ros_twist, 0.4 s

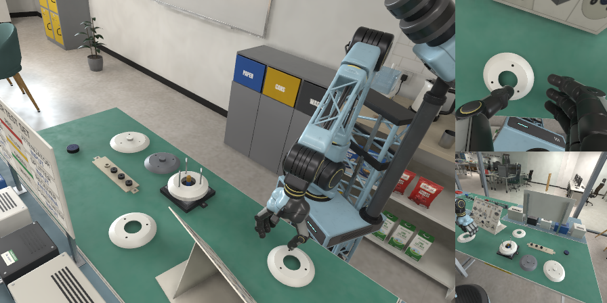R 424 244 92, 2 0 -100, 45 -89 1, 63, tips 0 -46 176, 30 40 178, 0 40 178, -30 40 178. Base. Camera 904 725 826, -39 -72 -57, -91 40 12

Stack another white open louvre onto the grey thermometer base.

twist: {linear: {x: -0.017, y: 0.037, z: -0.070}, angular: {x: -0.02, y: 0.03, z: 0.01}}
gripper: {position: 0.056}
thumb: {thumb_x: 0.000, thumb_y: 0.024, thumb_z: 0.000}
index: {index_x: 0.000, index_y: -0.008, index_z: 0.001}
middle: {middle_x: 0.000, middle_y: -0.013, middle_z: 0.000}
ring: {ring_x: 0.000, ring_y: -0.013, ring_z: 0.000}
cmd_vel: {linear: {x: 0.000, y: 0.000}, angular: {z: 0.000}}
